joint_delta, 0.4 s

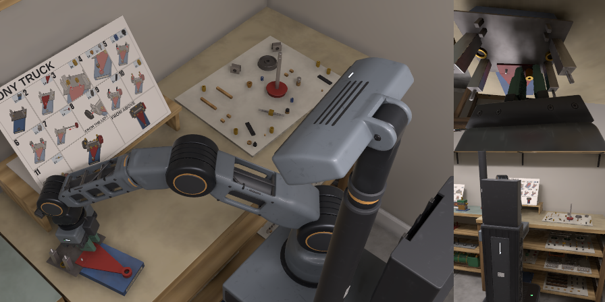R joints -36 54 66 1 71 6, 500 325 49, -16 -10 -98, 50 -86 0, 16. Torso joints 505. Base. Camera -205 616 1186, 43 -49 -76, -75 -66 0

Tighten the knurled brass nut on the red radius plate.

R498500499495501479500 B500500500
